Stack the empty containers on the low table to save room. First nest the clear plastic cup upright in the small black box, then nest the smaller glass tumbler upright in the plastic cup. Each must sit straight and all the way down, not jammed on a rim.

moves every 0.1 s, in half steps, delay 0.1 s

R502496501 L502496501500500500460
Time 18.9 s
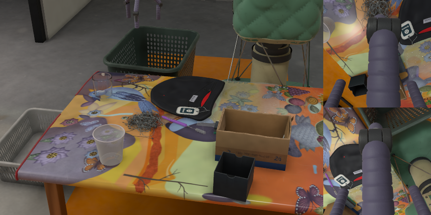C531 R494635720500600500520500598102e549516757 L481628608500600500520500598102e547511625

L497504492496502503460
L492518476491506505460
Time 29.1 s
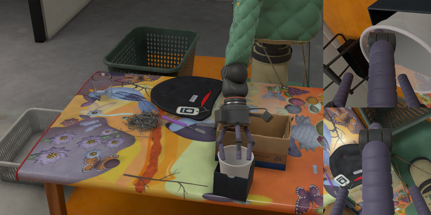C531 R494635720500600500520500598102e549516758 L549695511499576434502566576079e570574592

L502508501
hold
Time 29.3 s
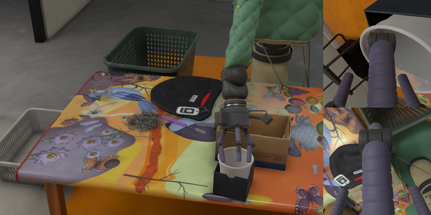C531 R494635720500600500520500598102e549516758 L549696511498575434502566575079e570576592

hold
hold
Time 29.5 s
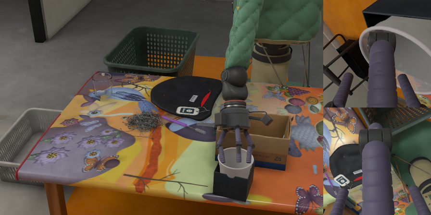C531 R494635720500600500520500598102e549516758 L549697511498575434502566575079e570576592

L501498503500500500472
hold
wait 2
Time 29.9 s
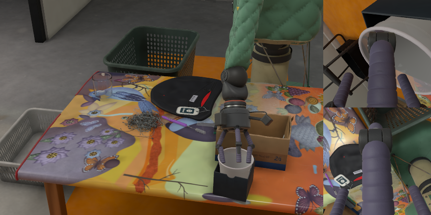C531 R494635720500600500520500598102e549516757 L549697511499575434502566575079e570576592

hold
hold
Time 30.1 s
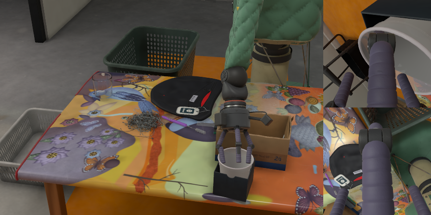C531 R494635720500600500520500598102e549516757 L549697511499576435502565576066e570576592

hold
hold
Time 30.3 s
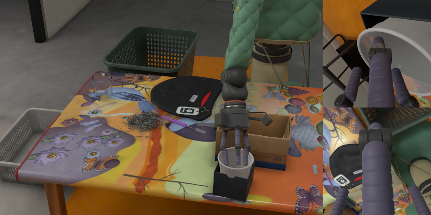C531 R494635720500600500520500598102e549516757 L549697511499576434502566575053e570576592

L502492501
L502476505
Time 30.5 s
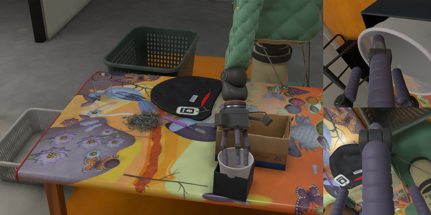C531 R494635720500600500520500598102e549516757 L549697511499575434502566575053e570576592

L501454512
L497424523
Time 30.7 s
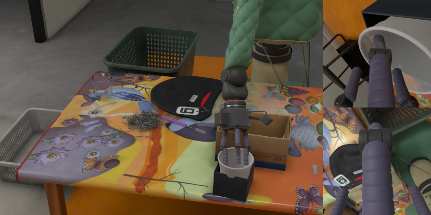C531 R494635720500600500520500598102e549516757 L549695511498575434503566575053e570572592

L488406539500500500460
L469412563504506497500
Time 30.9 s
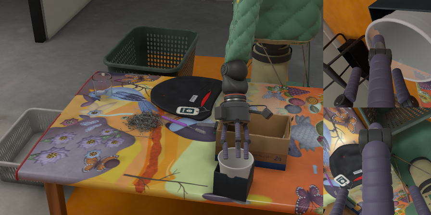C531 R494635720500600500520500598102e549516758 L549688514498575434502566575053e570564594

L448434584509514495500
L434462599512518495500
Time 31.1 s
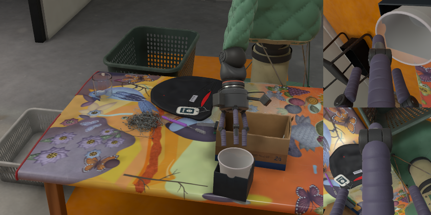C531 R494635721500600500520500598102e549516757 L545680519498576435505565576049e568556597

L424482605512520495500
L419494610512522493500
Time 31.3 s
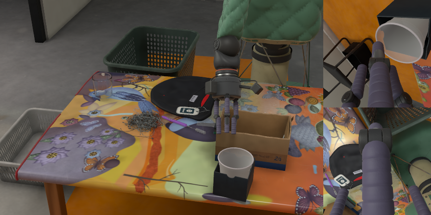C531 R494635720500600500520500598102e549516757 L539677528495578438510562578016e566551600

L418498609512522493500
L416498608512522493500
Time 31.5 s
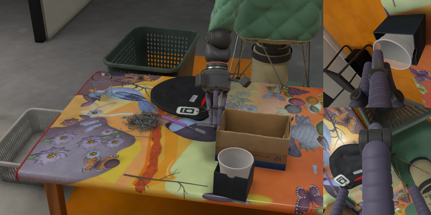C531 R494635720500600500520500598102e549516757 L532677538493581441517559579013e562549602

L419498607512522493500e450482525
L419498607512522493500e448480524
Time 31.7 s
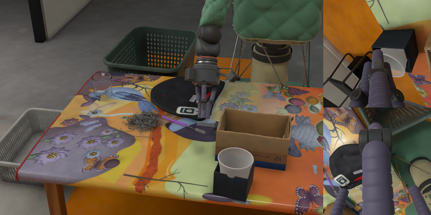C531 R494635720500600500520500598102e549516757 L524677548491583445524556580013e557547605

L420498608512520495500
L419496607512520495500
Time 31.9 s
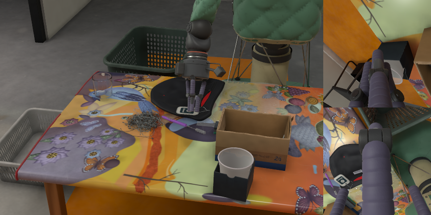C531 R494635720500600500520500598102e549516757 L517678557489585449531552580013e553545607

L419498610512522495500
L419496607512522493500
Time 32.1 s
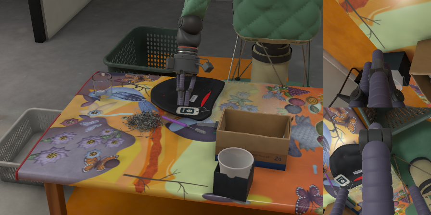C531 R494635720500600500520500598102e549516757 L509678567488587452536549579013e548544611

L419496607512522493500
L419496607512522493500
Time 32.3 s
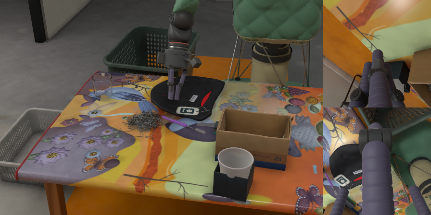C531 R494635720500600500520500598102e549516757 L502678577487589456543545578013e543543614

L420498608512522495500
L420496608512522495500
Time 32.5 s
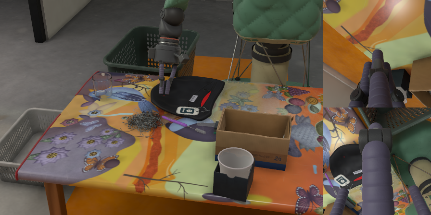C531 R494635720500600500520500598102e549516757 L494678587486591461549541577013e539543618

L420496608512522495500
L419496607512522493500
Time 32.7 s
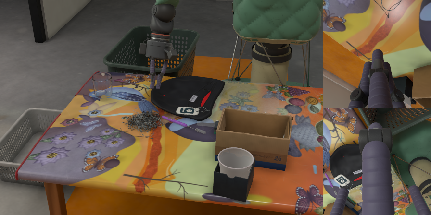C531 R494635720500600500520500598102e549516757 L487678596486592465555537575013e534543622

L419496607512520493500
L419496607512520495500
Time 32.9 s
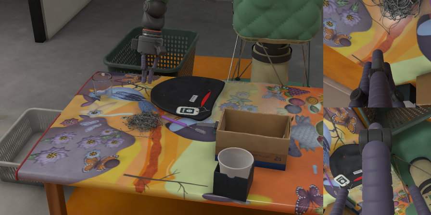C531 R494635720500600500520500598102e549516757 L479678606486594469561533572013e529543626

L420496608512522495500
L420496608512522495500
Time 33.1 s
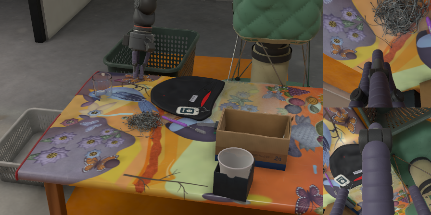C531 R494635720500600500520500598102e549516757 L472678616486595473566529569013e525544631

L420496608512522495500
L420496608512522495500
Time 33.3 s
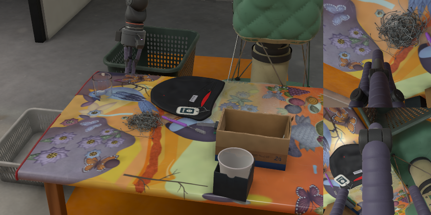C531 R494635720500600500520500598102e549516757 L464678626486596478571525565013e520546636

L420496608513522495500
L420498608514522494500
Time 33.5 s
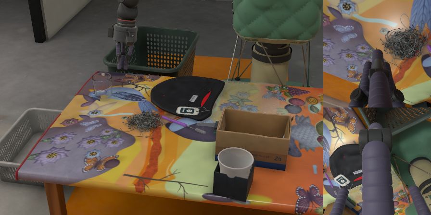C531 R494635720500600500520500598102e549516757 L457678635487597482576521561013e517549641

L422506604512520493500
L427526595512520495500
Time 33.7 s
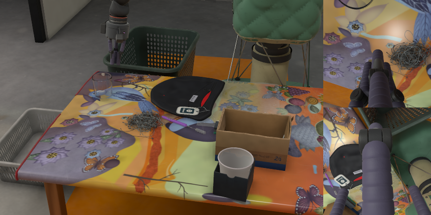C531 R494635720500600500520500598102e549516757 L450678645488598487581517557013e513553647

L436548580512520495500
L457558550508516497500
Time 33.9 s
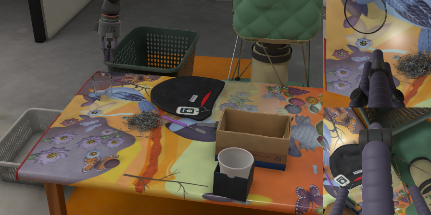C531 R494635720500600500520500598102e549516757 L443681654490599491584513552013e510561652

L477554524505510498500
L493532505
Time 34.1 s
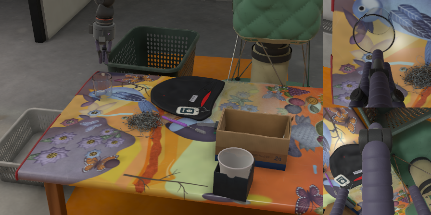C531 R494635720500600500520500598102e549516757 L439687658491599494587511548013e509568655

L498512499
L500500500
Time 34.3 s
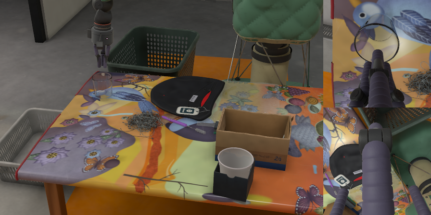C531 R494635720500600500520500598102e549516757 L438690658492600495588510547013e509570655

hold
hold
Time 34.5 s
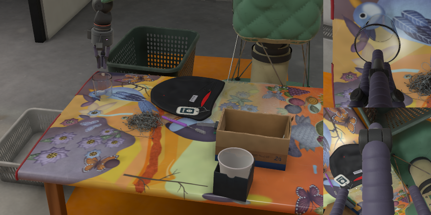C531 R494635720500600500520500598102e549516757 L438690658491599495588510547013e509571655

hold
hold
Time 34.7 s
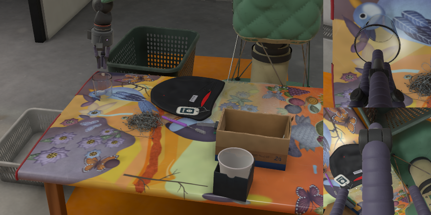C531 R494635720500600500520500598102e549516757 L438690658491599495587510547013e509571655

hold
L503496499
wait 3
L502514501
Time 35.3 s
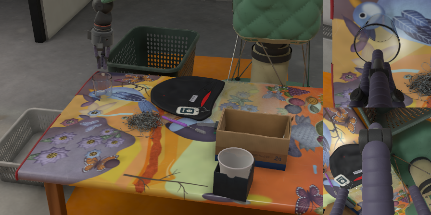C531 R494635720500600500520500598102e549516757 L438690658491599495587510547013e509571655

L498538499
L496566498
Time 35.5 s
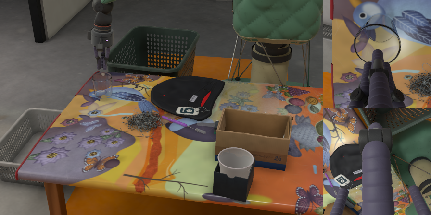C531 R494635720500600500520500598102e549516757 L438693658491599495587510547013e509574655

L493580496
L495576497
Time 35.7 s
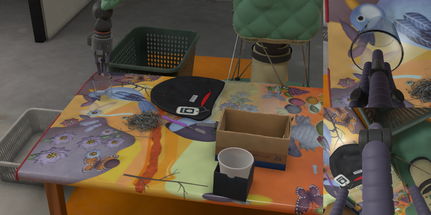C531 R494635720500600500520500598102e549516757 L437701658492600495587510547013e509583657

L495566497
L495552497
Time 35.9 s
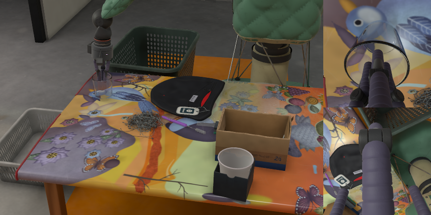C531 R494635720500600500520500598102e549516757 L437707657492600495588510547013e510591659

L496542498
L500526500
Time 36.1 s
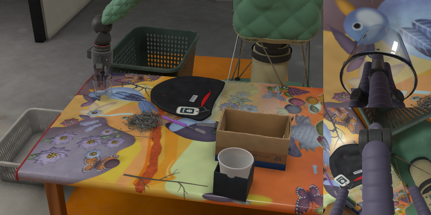C531 R494635720500600500520500598102e549516757 L436712657492600495587510547013e512599661

L500510500499500502529
L503500499
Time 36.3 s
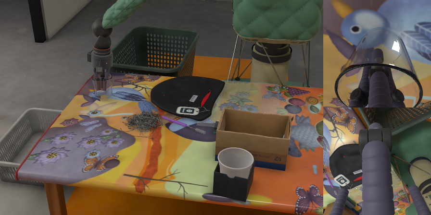C531 R494635720500600500520500598102e549516757 L436714657491600495588510547013e513602662

L503498499
hold
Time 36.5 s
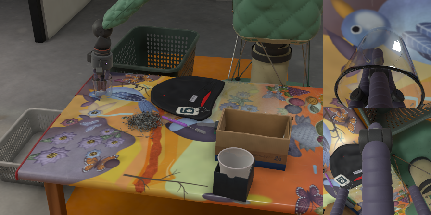C531 R494635720500600500520500598102e549516757 L436714657491599495587510547013e513602661

hold
hold
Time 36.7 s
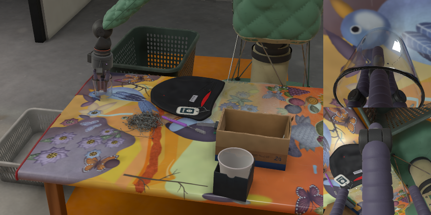C531 R494635720500600500520500598102e549516757 L436714657491599495587510547027e513603662

hold
hold
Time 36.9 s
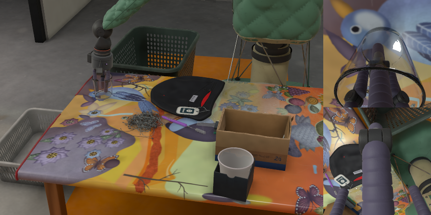C531 R494635720500600500520500598102e549516757 L436714657491599495587510547027e513603662

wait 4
L504494502
hold
hold
hold
L504480502
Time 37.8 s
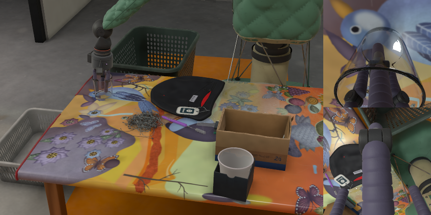C531 R494635720500600500520500598102e549516757 L436714657491599495587510547027e513602662

L504462502
L500430500
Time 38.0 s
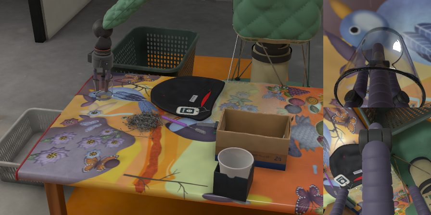C531 R494635720500600500520500598102e549516757 L436711657491599495587511547027e512599660

L503402499500496500500
L503380499500494500500
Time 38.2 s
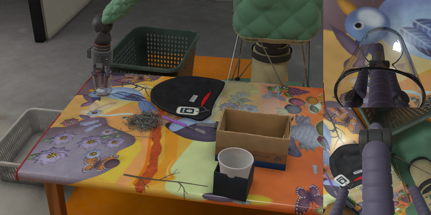C531 R494635720500600500520500598102e549516757 L436705657491599495587511548027e510589658

L507368495500492500500
L521370479500490500500
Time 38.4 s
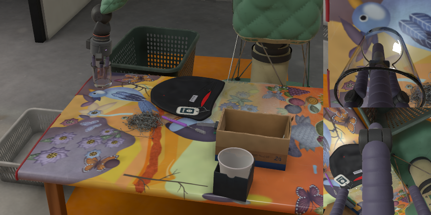C531 R494635720500600500520500598102e549516757 L436694657490599494586511550027e509576655

L538382459501490498500
L558412432501490498500
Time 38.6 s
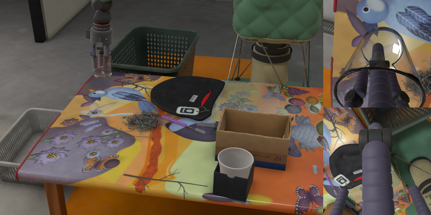C531 R494635720500600500520500598102e549516757 L439683654490599494584511553027e510564651

L574444414501490498500
L582472400501490498500
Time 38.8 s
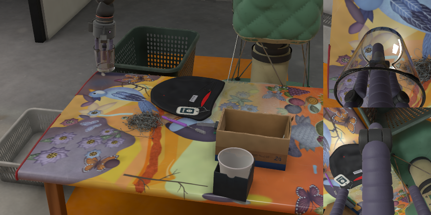C531 R494635720500600500520500598102e549516757 L445678646491599494583511555027e513555645

L584486396501490498500
L587492396501490498500
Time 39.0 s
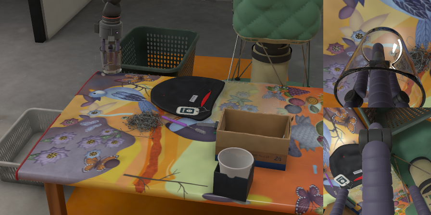C531 R494635720500600500520500598102e549516757 L452677637491599494581511558027e517551639

L587494396500490500500
L587494396498490499500
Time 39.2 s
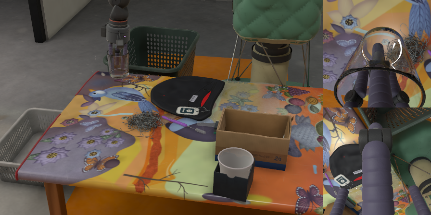C531 R494635720500600500520500598102e549516757 L460677627491599494579510560027e521548632

L586494397498490499500
L586494397500490500500
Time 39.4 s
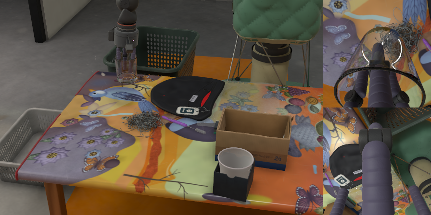C531 R494635720500600500520500598102e549516757 L468677618492599493577511563027e525545626

L586494397500490500500
L584494396500490500500
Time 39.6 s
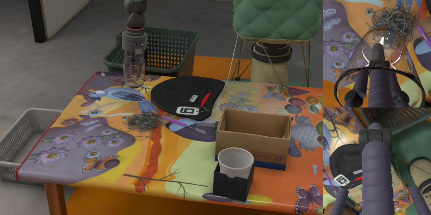C531 R494635720500600500520500598102e549516757 L475677608491599494575511565027e530543620

L584494396499490497500
L586494397499490497500
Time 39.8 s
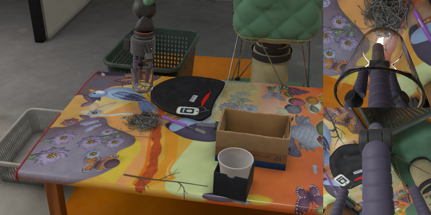C531 R494635720500600500520500598102e549516757 L483677599492599493573510568027e534542615

L584494396500490500500
L586494397500490500500
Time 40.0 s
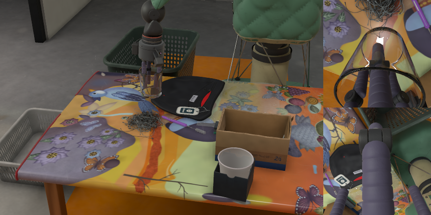C531 R494635720500600500520500598102e549516757 L490677589492599493571510570027e539542610

L587494396500490500500
L586494397498490499500
